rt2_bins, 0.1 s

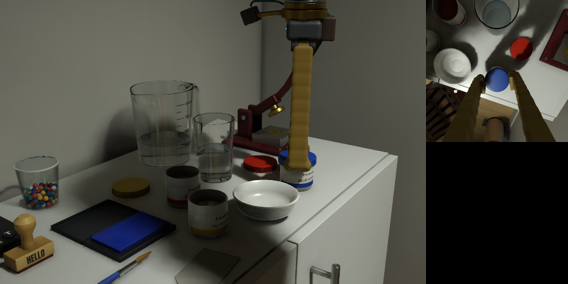R 789 220 64, 0 0 -100, 96 -28 0, 60. Camera 30 462 353, 94 -12 -33, -13 -99 -1

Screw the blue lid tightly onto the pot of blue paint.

0 128 128 128 128 128 128 168
